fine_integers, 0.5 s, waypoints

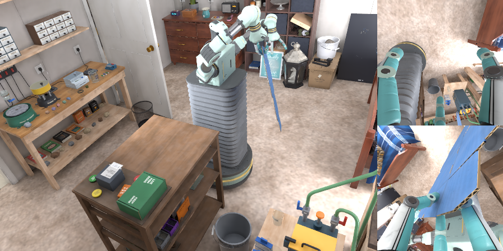R 443 -220 1381, 20 26 -95, -90 -35 -28, 0, tips 0 -9 146, 5 4 146, -5 4 145. L 316 404 1110, 18 0 -98, 82 56 15, 142, tips 0 82 147, 71 -41 147, -71 -41 147. Base. Camera 959 -1669 2053, -49 63 -60, 84 52 -13
44267,-22021,138094,-23391,15632,-285,0,0,-874,14582,504,418,14611,-525,440,14533,31623,40376,111046,14038,26290,1209,14210,0,8200,14657,7108,-4104,14654,-7107,-4104,14654,0,0,0

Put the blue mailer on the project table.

44192,-22016,138151,-23381,15624,-301,2399,0,1297,13191,-2017,-1222,12351,2036,-1154,12327,31554,40387,111069,14036,26286,1217,14210,0,8202,14656,7109,-4105,14653,-7108,-4105,14653,-16392,7,-12
